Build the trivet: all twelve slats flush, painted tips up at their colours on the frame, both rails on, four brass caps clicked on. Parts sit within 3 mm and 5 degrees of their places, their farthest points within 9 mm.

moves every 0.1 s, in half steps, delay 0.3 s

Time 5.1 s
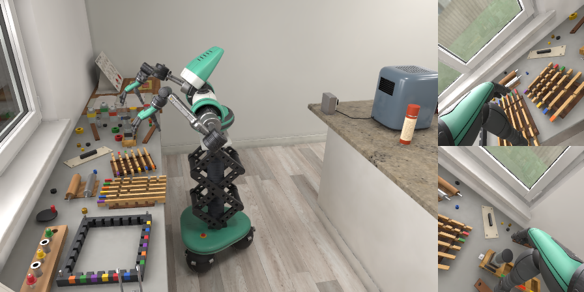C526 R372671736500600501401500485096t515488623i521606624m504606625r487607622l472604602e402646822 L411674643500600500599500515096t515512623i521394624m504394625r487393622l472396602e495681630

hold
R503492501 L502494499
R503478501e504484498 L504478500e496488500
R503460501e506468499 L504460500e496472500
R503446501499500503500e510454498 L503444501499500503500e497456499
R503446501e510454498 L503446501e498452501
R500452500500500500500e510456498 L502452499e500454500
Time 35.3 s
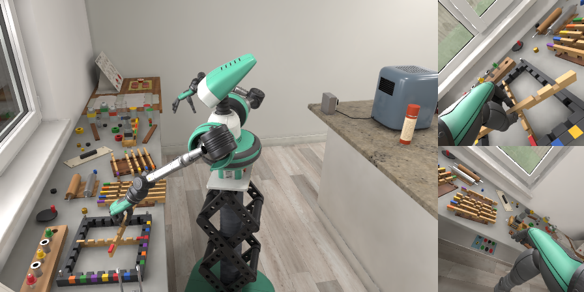C526 R449681727500600500400500502096t515488623i521606624m504606625r487607622l472604602e552663733 L408717515500600501600500499000t515464624i516443626m506455563r490457556l478459551e500621499

hold
hold
hold
L500500500
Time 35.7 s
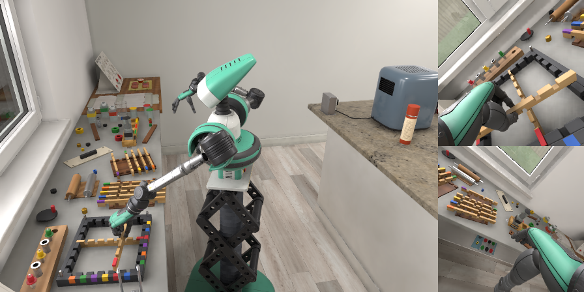C526 R449681727500600500400500502096t515488623i521606624m504606625r487607622l472604602e552663733 L408723510500600500600500506000t515464624i516443626m506455563r490457556l478459551e500625497

L500504500500498500500
L500508500499496503500
L498512501500496504500
L498512501500496504500
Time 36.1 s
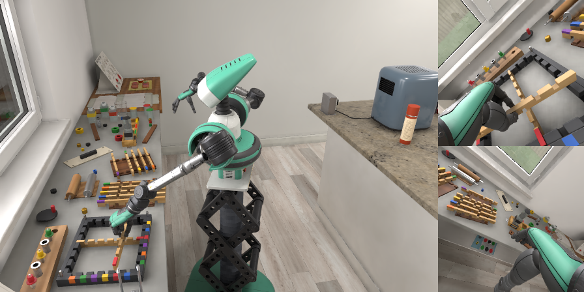C526 R449681728500600500400500502096t515488623i521606624m504606625r487607622l472604602e552663733 L408723510500600500600500506000t515464624i516443626m506455563r490457556l478459551e500625497

L498512501
L501510502
L500508500
L500508500
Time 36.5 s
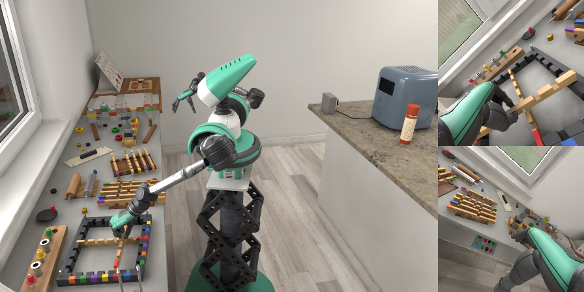C526 R449681727500600500400500502096t515488623i521606624m504606625r487607622l472604602e552663733 L408725510497600500600503509000t515464624i516443626m506455563r490457556l478459551e501628495

L500508500
L500504500
hold
hold
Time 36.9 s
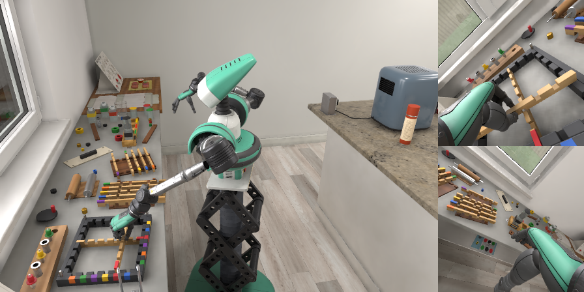C526 R449681727500600500400500502096t515488623i521606624m504606625r487607622l472604602e552663733 L408727510497600500600503509000t515464624i516443626m506455563r490457556l478459551e501630495

hold
L500502500
L500508500
L500512500
L500512500
L500510500
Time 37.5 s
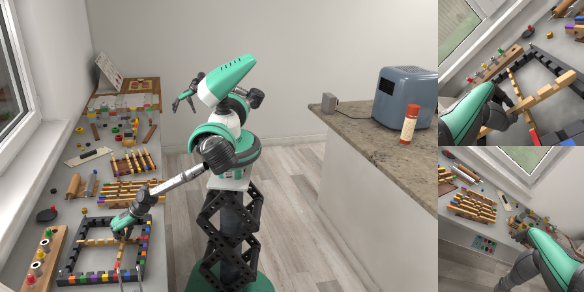C526 R449681727500600500400500502096t515488623i521606624m504606625r487607622l472604602e552663733 L408728510497600500600503509000t515464624i516443626m506455563r490457556l478459551e501631494

L500510500
L500512500
L500512500
L500510500t502491497i501511496
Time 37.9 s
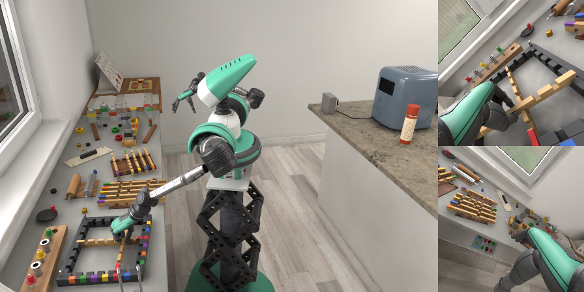C526 R449681727500600500400500502096t515488623i521606624m504606625r487607622l472604602e552663733 L408730510497600500600503509000t515464624i516443626m506455563r490457556l478459551e500633493

L500510500
hold
hold
L500500500
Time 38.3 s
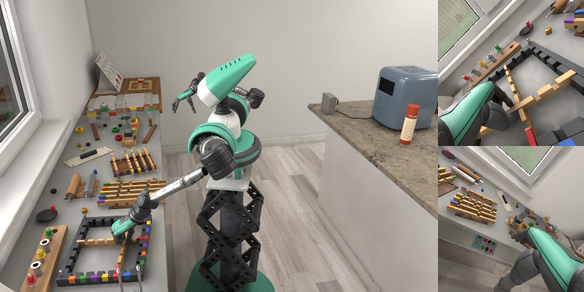C526 R449681727500600500400500502096t515488623i521606624m504606625r487607622l472604602e552663733 L408733510497600500600503509000t515464624i516443626m506455563r490457556l478459551e500635493

hold
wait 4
R500472500 L500498500t501495499i501505498
R503444501 Lt500501500i500501500
R503426501 Li500499500
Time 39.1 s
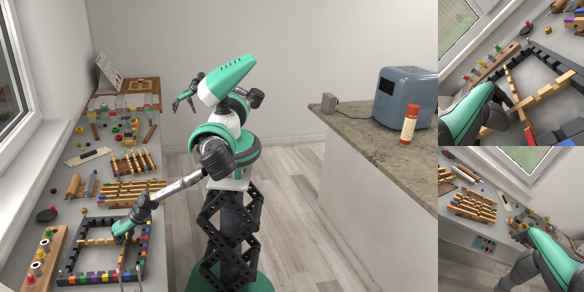C526 R449681727500600500400500502096t515488623i521606624m504606625r487607622l472604602e552663733 L408733510497600500600503509001t515465624i516444626m506455563r490457556l478459551e499635493

R504424503 L500496500t500501500i500499500
R504426503 L500484500t501502500i500498500
R503434501 L499470503t500503500i499497500
R501460502498502501500 L496448511501508497500t500503500i499496500
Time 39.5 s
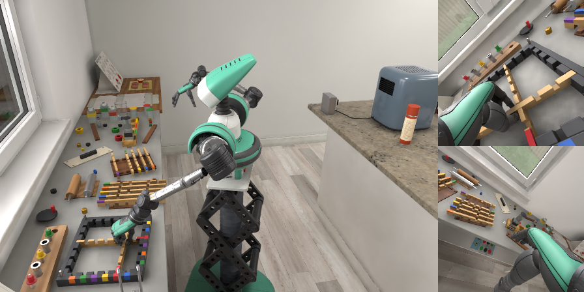C526 R450670728500600500400500502096t515488623i521606624m504606625r487607622l472604602e548662735 L408733510497600500600503509003t515467624i516442626m506455563r490457556l478459551e499635493

R500486500 L491436524500520496500t500501500i500496500m500500503r500500503l501502502
R501500502500500500500 L485450543500536496500i500497500m500501506r500502506l501502505
L478472557499548498500m500501504r500501503l501502505e456454523
L474488563499554498500m500501506r500502505e472510493
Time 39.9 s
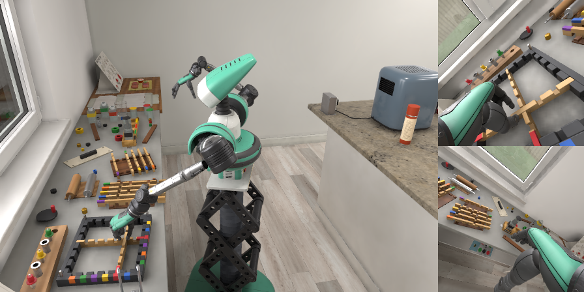C526 R450658728500600500400500503096t515488623i521606624m504606625r487607622l472604602e542659738 L407725512498600500600502506008t515470624i515439626m506455563r490457556l478459551e500630495

L473496570502562499500m500500505r500501504l500500502
L472500577502568499500m500500505r500501504l500500502
R501498497 L474502581502570499500
L472500582500570500500r500500502l500500502
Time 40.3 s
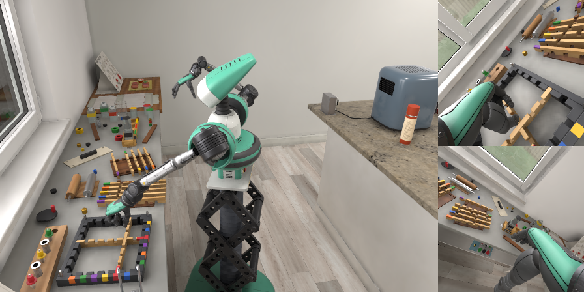C526 R450659729500600500400500502096t515488623i521606624m504606625r487607622l472604602e542659738 L403720523500600499596500472008t515469624i516436626m506456570r490459562l479461556e493622498

L470500582500570500500
L469500581500570500500
L471500580500570500500t500501500
L472500577500568500500
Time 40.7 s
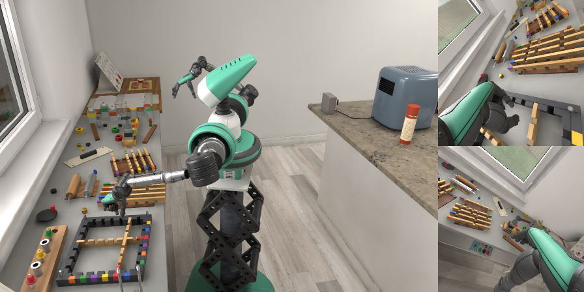C526 R450658728500600500400500502096t515488623i521606624m504606625r487607622l472604602e542659738 L397720540500600500570500429008t515469624i516436626m506456574r490459566l478461559e487640491

L472500577500568500500
L470500578500568500500
L471500580500568500500
L472500582500568500500
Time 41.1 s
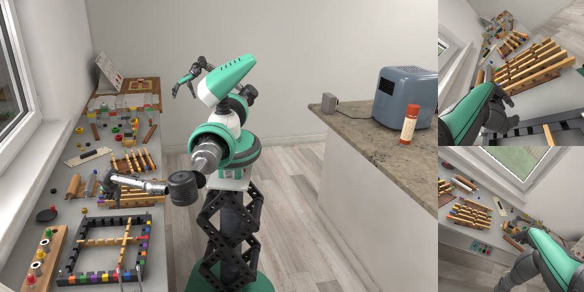C526 R450659728500600500400500502096t515488623i521606624m504606625r487607622l472604602e542659738 L391720557500600500527500404009t515470624i516436626m506456574r490459566l478461559e470659492

L472500582499568498500
L471500580497568499500e404520598
L473500579498570501500e411502603
L473498574500566500500e426494605
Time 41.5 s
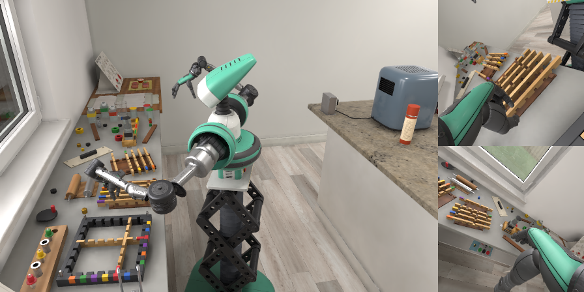C526 R450659728500600500400500502096t515488623i521606624m504606625r487607622l472604602e542659738 L385720573500600501478501402009t515470624i516436626m506456574r490459566l478461559e450677505

L477498568500558500500
L484498550500542500500
L494498525500520500500
hold
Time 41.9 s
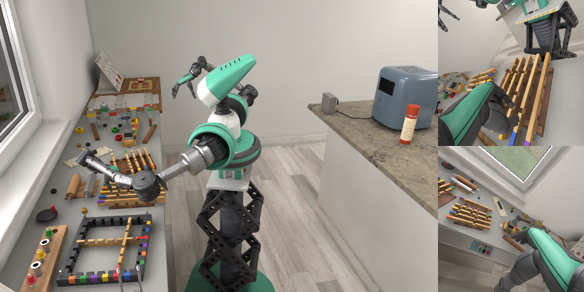C526 R450658728500600500400500502096t515488623i521606624m504606625r487607622l472604602e542659738 L379720589500600500435501424009t515470624i516436626m506456574r490459566l478461559e431679526

L501500497
hold
hold
hold
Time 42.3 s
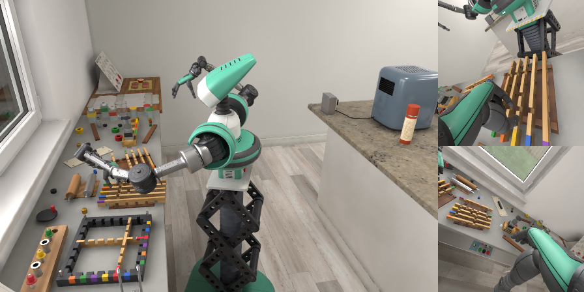C526 R450659728500600500400500502096t515488623i521606624m504606625r487607622l472604602e542659738 L378719594500600500425500434009t515470624i516436626m506456574r490459566l478461559e426678537

hold
R500500500
hold
hold
